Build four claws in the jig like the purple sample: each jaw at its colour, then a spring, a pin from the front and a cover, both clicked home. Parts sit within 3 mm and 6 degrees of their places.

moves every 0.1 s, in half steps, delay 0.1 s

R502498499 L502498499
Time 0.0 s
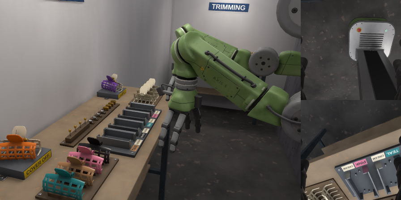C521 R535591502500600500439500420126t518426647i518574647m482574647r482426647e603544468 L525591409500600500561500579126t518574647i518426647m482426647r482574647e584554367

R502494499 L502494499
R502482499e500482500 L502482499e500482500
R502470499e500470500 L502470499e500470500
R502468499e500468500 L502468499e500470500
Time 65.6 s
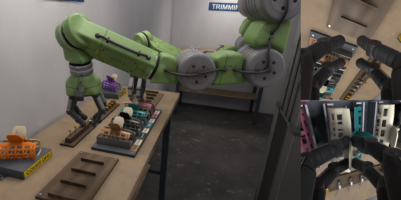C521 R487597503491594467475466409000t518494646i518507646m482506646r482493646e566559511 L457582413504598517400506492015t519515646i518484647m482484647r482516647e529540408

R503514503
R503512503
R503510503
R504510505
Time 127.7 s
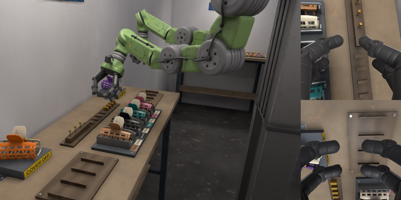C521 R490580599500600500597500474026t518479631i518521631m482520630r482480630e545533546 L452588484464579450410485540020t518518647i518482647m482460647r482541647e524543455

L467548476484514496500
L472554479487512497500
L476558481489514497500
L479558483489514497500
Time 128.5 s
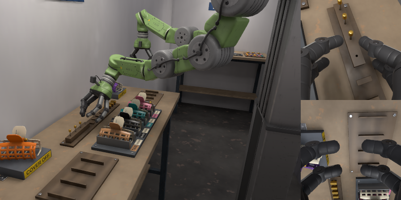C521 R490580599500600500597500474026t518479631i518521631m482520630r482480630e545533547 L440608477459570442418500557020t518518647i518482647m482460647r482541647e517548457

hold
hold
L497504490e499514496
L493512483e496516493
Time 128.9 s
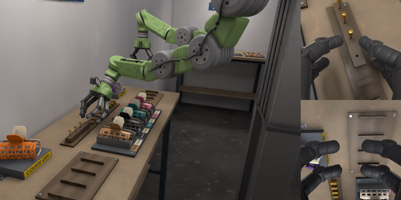C521 R490580599500600500597500474026t518479631i518521631m482520630r482480630e545533547 L440609477459571442419500558020t518518647i518482647m482460647r482541647e517548457

L492516479e496510493
L491512482502500501500
L496512485
L497508488
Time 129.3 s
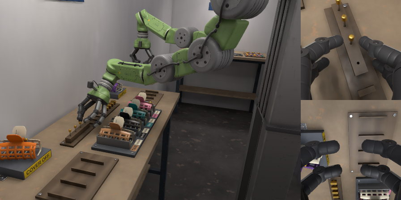C521 R490580599500600500597500474026t518479631i518521631m482520630r482480630e545534547 L438612473459571443418500558020t518518647i518482647m482460647r482541647e517551455

L495508491
L495508491
L498504492
hold
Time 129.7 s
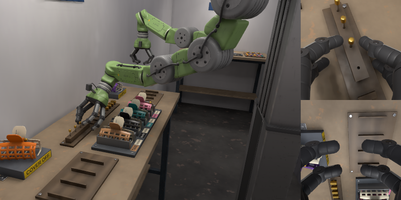C521 R490580599500600500597500474026t518479631i518521631m482520630r482480630e545534547 L437614472459571443419499558020t518518647i518482647m482460647r482541647e516552455

hold
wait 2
Lt501492500i500509500
hold
Li500507500
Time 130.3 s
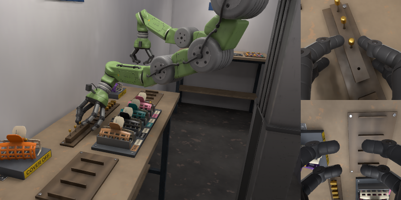C521 R490580599500600500597500474026t518479631i518521631m482520630r482480630e545534547 L437614471459571443419499558013t518514647i518485647m482460647r482541647e516552454

hold
Lt499498500i500503500
Lt499496500i500504499
Lt499495499i500506498
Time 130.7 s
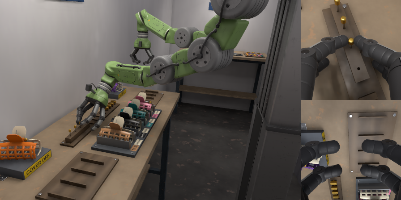C521 R490580599500600500597500474026t518479631i518521631m482520630r482480630e545534547 L437614471459571443419499558006t518511647i518489647m482460647r482541647e516552454

Lt499495498i500506497
Lt500495497i500507497
Lt500495497i500508496
hold
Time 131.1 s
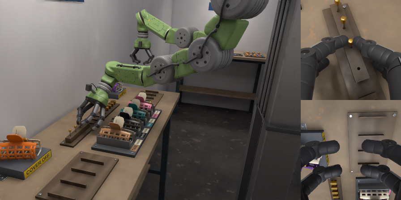C521 R490580599500600500597500474026t518479631i518521631m482520630r482480630e545534547 L437614471459571443419499558004t518509647i518489647m482460647r482541647e516552454

hold
L501480498
L501462498
L504452499502498499500
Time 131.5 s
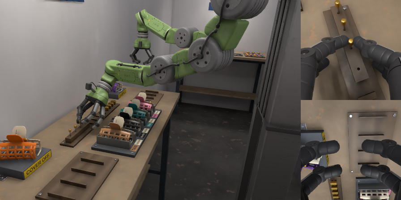C521 R490580599500600500597500474026t518479631i518521631m482520630r482480630e545534547 L437612471459571443419499558004t518510646i518490647m482460647r482541647e517552454

L506450500504496501500
L513438509512488505500
L523426517521480509500
L535416524530472511500
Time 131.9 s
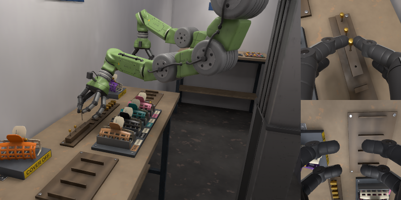C521 R490580599500600500597500474026t518479631i518521631m482520630r482480630e545534547 L439600473460574445415494553004t518509646i518490646m482460647r482541647e518550453

L548416524534468512500
L558436522537464513500
L563462518541462514500
L571482516543460515500
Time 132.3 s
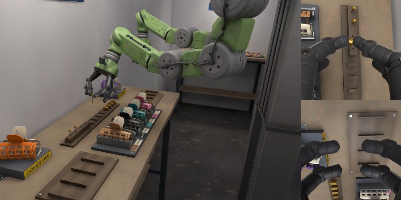C521 R490580599500600500597500474026t518479631i518521631m482520630r482480630e545534547 L449585479464583457407475528004t518509646i518490646m482460647r482541647e523547450

L576492515543460515500
L583498515543458513500
L585500515543458513500
L583500515543460513500
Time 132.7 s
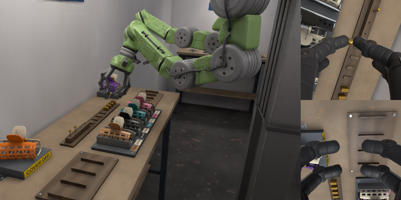C521 R490580599500600500597500474026t518479631i518521631m482520630r482480630e545534547 L465584483464590476409461489004t518509646i518490646m482460647r482541647e533553443

L583502515543460513500
L585502515543460513500
L585502515543460515500
L585502517543460515500
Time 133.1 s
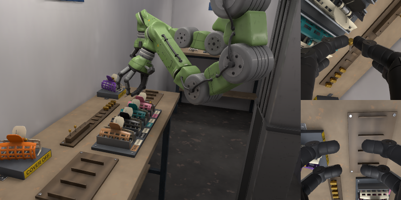C521 R490580599500600500597500474026t518479631i518521631m482520630r482480630e545534547 L483584487458591494422461452004t518509646i518490646m482460647r482541647e544561434

L585502515543460513500
L580506514543460513500
L574512513543462513500
L559526511539466512500
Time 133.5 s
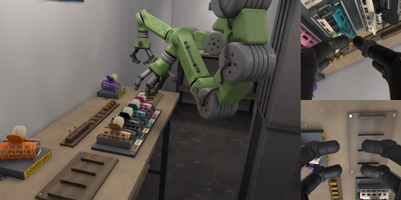C521 R490580599500600500597500474026t518479631i518521631m482520630r482480630e545534547 L500584491448585508444474421004t518509646i518490646m482460647r482541647e552569424

L543540507534468512500
L524556504530472511500
L508562500527478507500
L499558498522482506500
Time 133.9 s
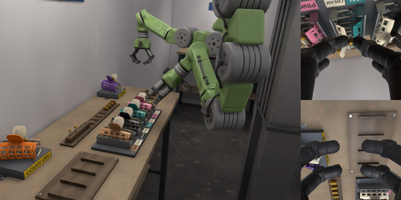C521 R490580599500600500597500474026t518479631i518521631m482520630r482480630e545534547 L507594493438577515465490407004t518509646i518490646m482460647r482541647e555575414

L496548499518484506500
L490530501511490503500
L486512502
L490502501
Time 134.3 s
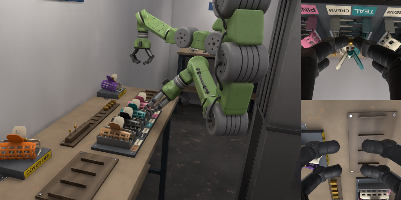C521 R490580599500600500597500474026t518479631i518521631m482520630r482480630e545534547 L505603494434573517474500403004t518510646i518490646m482460647r482541647e556576409

hold
hold
hold
L492498500499500498500
L484498502498500494500
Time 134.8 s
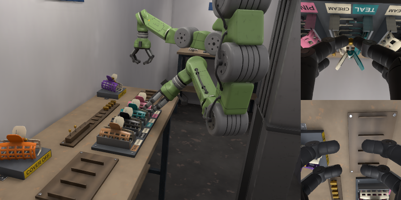C521 R490580599500600500597500474026t518479631i518521631m482520630r482480630e545534547 L504603494434573517474500403004t518510646i518490646m482460647r482541647e556576409

L480498503498500494500
L482500501498500494500
L489500499
hold
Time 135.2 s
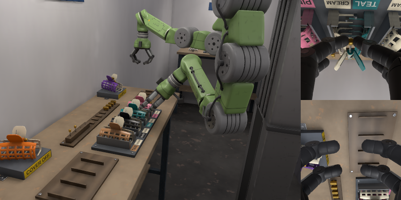C521 R490580599500600500597500474026t518479631i518521631m482520630r482480630e545534547 L500603495437576516474500403004t518509646i518490646m482460647r482541647e556576412

hold
hold
L501498498
L499498498
L496500499499498498500
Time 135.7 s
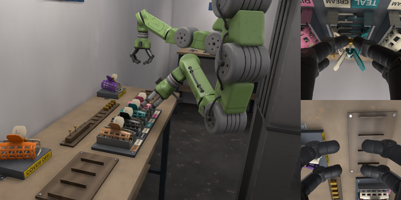C521 R490580599500600500597500474026t518479631i518521631m482520630r482480630e545534547 L500603495438576516474500403004t518510646i518490646m482460647r482541647e556576412

L496500499
L496498501
L496498499
L494500500
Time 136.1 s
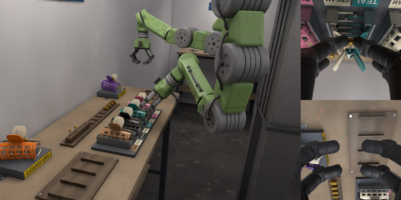C521 R490580599500600500597500474026t518479631i518521631m482520630r482480630e545534547 L499603495438577516475500403004t518510646i518490646m482460647r482541647e556576414

L496500499
hold
hold
L498500499
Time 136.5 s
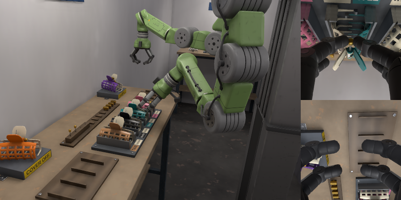C521 R490580599500600500597500474026t518479631i518521631m482520630r482480630e545534547 L497603495438577516475500403004t518510646i518490646m482460647r482541647e556577414

L496500499
L494498500
L494498500
L494498500
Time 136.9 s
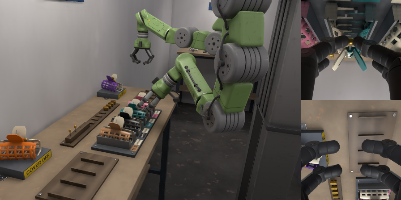C521 R490580599500600500597500474026t518479631i518521631m482520630r482480630e545534547 L496603496438577516475500403004t518509646i518490646m482460647r482541647e556577415

L496500499
L496498499
L498498499
L498498499
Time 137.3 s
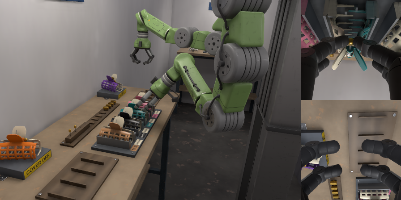C521 R490580599500600500597500474026t518479631i518521631m482520630r482480630e545534547 L495603496438577516475500403004t518510646i518490646m482460647r482541647e555577416

L498500499
L496500499t501500501i500501501
hold
Lt501500500i500502501
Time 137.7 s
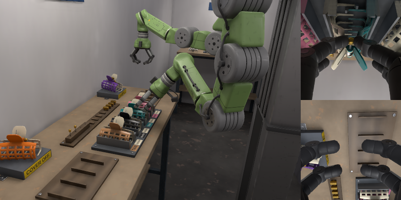C521 R490580599500600500597500474026t518479631i518521631m482520630r482480630e545534547 L494603496438577516475500403005t518511647i518489647m482460647r482541647e555577416

Lt501498499i500503500
Lt500497498
Lt499495498i500503499
Lt498494497i500503498
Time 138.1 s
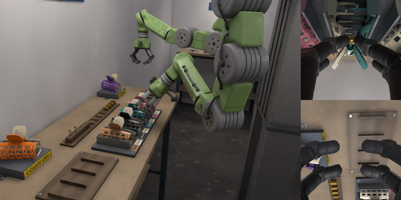C521 R490580599500600500597500474026t518479631i518521631m482520630r482480630e545534547 L494603496438577516475500403005t519511647i518490647m482460647r482541647e555577416

Lt498494496i500504497
L501498498t499507498i500494499
Lt501516499i500489500
Lt502523499i500486500
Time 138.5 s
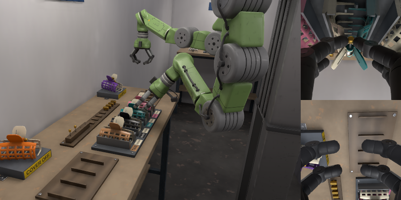C521 R490580599500600500597500474026t518479631i518521631m482520630r482480630e545534547 L494603496438577516475500403009t517513645i518487646m482460647r482541647e555577416

Lt501508502i500493501
Lt500496502i500500501
Lt500490502i500504500
hold
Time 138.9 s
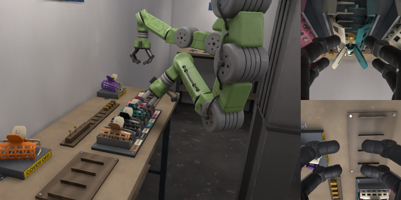C521 R490580599500600500597500474026t518479631i518521631m482520630r482480630e545534547 L494603496438577516475500403028t519523647i518479647m482460647r482541647e555577416

Lt500497500
hold
Li500501500
hold
Lt500499500
hold
L505496497
L517482493
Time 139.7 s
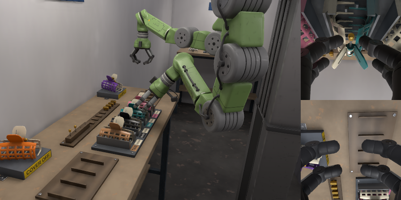C521 R490580599500600500597500474026t518479631i518521631m482520630r482480630e545534547 L494603496438577516475500403020t519518647i518482647m482460647r482541647e555577416

L525466491500502500500
L521454492493506498500
L511446493486514493500
L490438494475524490500
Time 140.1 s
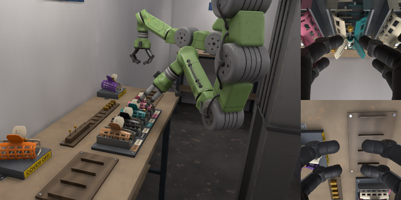C521 R490580599500600500597500474026t518479631i518521631m482520630r482480630e545534547 L498595495440578515472497404020t519518647i518482647m482460647r482541647e555576416

L472440495463532487500
L460456490461538486500
L454474483461540486500
L450488476459538486500
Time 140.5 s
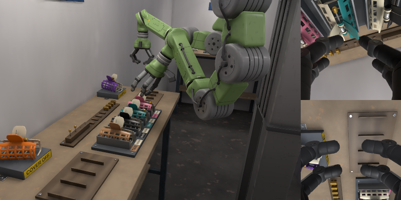C521 R490580599500600500597500474026t518479631i518521631m482520630r482480630e545534547 L492585494451587508448478417020t519518647i518482647m482460647r482541647e551571427

L445494473459538486500
L443498472459540486500
L442498470459540486500
L443498472459540486500
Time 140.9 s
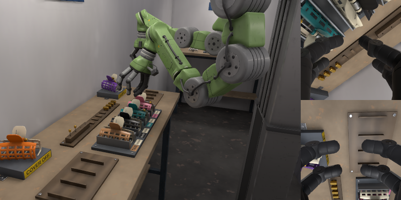C521 R490580599500600500597500474026t518479631i518521631m482520630r482480630e545534547 L480584488461592493425464445020t519518647i518482647m482460647r482541647e543564435

L443498472459540486500
L443498472461540486500
L443498472461540486500
L445498471460538488500
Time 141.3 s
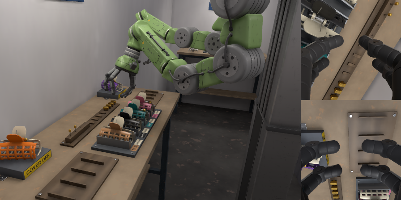C521 R490580599500600500597500474026t518479631i518521631m482520630r482480630e545534547 L467584482467591476409462481020t519518647i518482647m482460647r482541647e535556441

L445500471460540488500
L447504473461540486500
L452510476461538486500
L457516478461538488500
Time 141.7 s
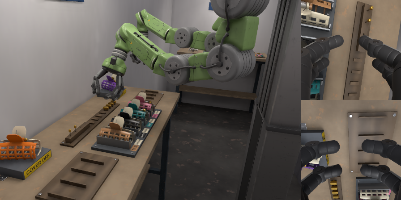C521 R490580599500600500597500474026t518479631i518521631m482520630r482480630e545534547 L455585476468585459406473518020t519518647i518482647m482460647r482541647e528549446

L459522480466536488500
L461532479473528493500
L463542479482520494500
L468550482486516495500
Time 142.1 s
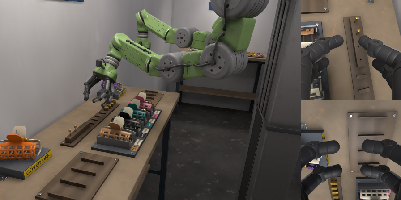C521 R490580599500600500597500474026t518479631i518521631m482520630r482480630e545534547 L446590472463577448411488544020t519518647i518482647m482460647r482541647e523548449

L473556484487514497500
L478560487487514497500
L480558489489512497500
L485548490491510496500
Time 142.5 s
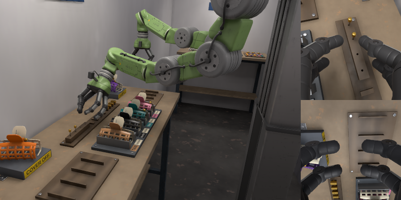C521 R490580599500600500597500474026t518479631i518521631m482520630r482480630e545534547 L440602469461572443416496554020t519518647i518482647m482460647r482541647e520552450

L490536492493508498500
L495518495
L499504498
hold
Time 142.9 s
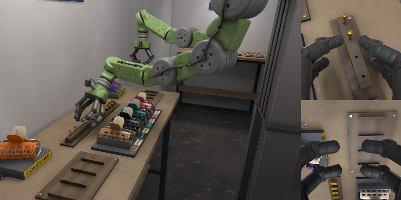C521 R490580599500600500597500474026t518479631i518521631m482520630r482480630e545534547 L437609468460571442418500557020t519518647i518482647m482460647r482541647e518553451

hold
hold
L499506490500502500500
L495514483
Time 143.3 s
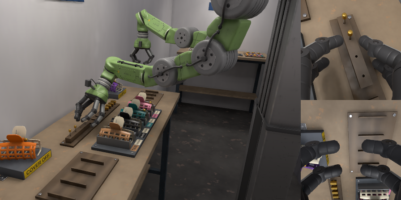C521 R490580599500600500597500474026t518479631i518521631m482520630r482480630e545534547 L437609468459571442418500558020t519518647i518482647m482460647r482541647e518553451

L493516481
L493514483
L494512485
L496510486
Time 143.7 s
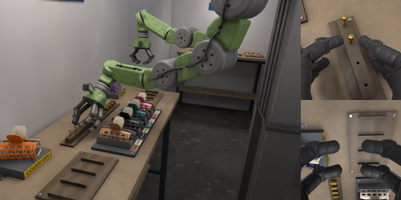C521 R490580599500600500597500474026t518479631i518521631m482520630r482480630e545534547 L436612464459571442419500558020t519518647i518482647m482460647r482541647e518554450

L497508488
L497508490
L498504494
hold
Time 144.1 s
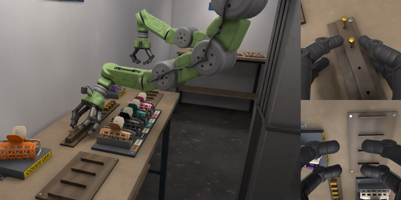C521 R490580599500600500597500474026t518479631i518521631m482520630r482480630e545534547 L434614463459571442419500558020t519518647i518482647m482460647r482541647e518555449

hold
hold
Lt500492500i500508500
hold
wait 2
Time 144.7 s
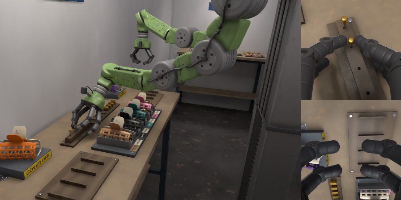C521 R490580599500600500597500474026t518479631i518521631m482520630r482480630e545534547 L434614463459571442419500558007t519511647i518488647m482460647r482541647e518555449

Lt499498499i500504499
Lt499497499i500505499
Lt499496498i500507498
Li500508498
